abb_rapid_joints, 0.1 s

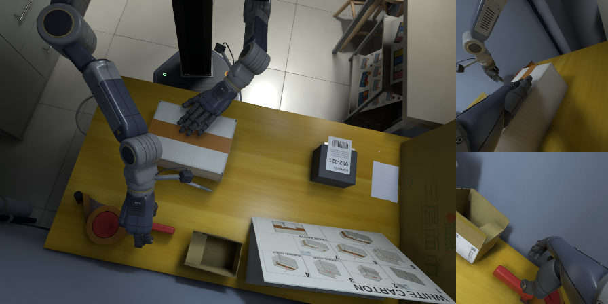R joints 5 78 -91 31 45 -46 57, 774 -116 879, 17 -3 -98, 97 -18 17, 49, tips 15 15 124, 23 79 125, 6 78 125, -10 40 66, -22 39 59. L joints 46 3 -55 106 38 -67 -44, 439 34 826, 18 -22 -96, -59 76 -28, 28, tips 55 -104 74, 26 -143 98, 4 -151 104, -18 -145 97, -40 -123 85. Torso joints 562. Base. Camera 810 31 1645, -29 8 -95, 5 100 7
T_ROB_R: MoveAbsJ [4.9,77.7,-90.6,31.4,45.3,-45.8,57.2], vmax, fine, tool0;
T_ROB_R: g_MoveTo 48.6;
T_ROB_R: Set_thumb [14.5,14.7,124.0];
T_ROB_R: Set_index [23.4,78.6,125.3];
T_ROB_R: Set_middle [6.0,78.1,125.3];
T_ROB_R: Set_ring [-10.3,40.4,65.6];
T_ROB_R: Set_little [-21.8,38.9,59.3];
T_ROB_L: MoveAbsJ [45.7,2.8,-54.9,106.4,37.9,-67.4,-43.7], vmax, fine, tool0;
T_ROB_L: g_MoveTo 28.2;
T_ROB_L: Set_thumb [55.2,-103.7,74.1];
T_ROB_L: Set_index [26.0,-142.6,98.2];
T_ROB_L: Set_middle [3.8,-151.1,104.4];
T_ROB_L: Set_ring [-17.6,-144.6,97.1];
T_ROB_L: Set_little [-40.3,-123.0,84.8];
Set_torso [562.1];
Set_base [0.0,0.0,0.0];

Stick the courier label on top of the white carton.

T_ROB_R: MoveAbsJ [7.9,81.6,-88.5,37.7,46.1,-51.5,56.1], vmax, fine, tool0;
T_ROB_R: Set_thumb [14.6,14.3,124.2];
T_ROB_R: Set_index [23.2,78.7,125.0];
T_ROB_R: Set_middle [6.0,77.4,125.2];
T_ROB_R: Set_ring [-10.4,40.0,66.1];
T_ROB_R: Set_little [-21.5,38.9,59.4];
T_ROB_L: MoveAbsJ [47.8,1.2,-53.0,111.5,36.4,-71.5,-43.1], vmax, fine, tool0;
T_ROB_L: g_MoveTo 22.5;
T_ROB_L: Set_thumb [55.4,-103.7,74.5];
T_ROB_L: Set_index [27.0,-144.6,95.2];
T_ROB_L: Set_middle [2.9,-137.2,116.4];
T_ROB_L: Set_ring [-17.6,-144.5,97.3];
T_ROB_L: Set_little [-40.3,-123.0,84.9];
Set_base [0.0,-0.1,0.0];
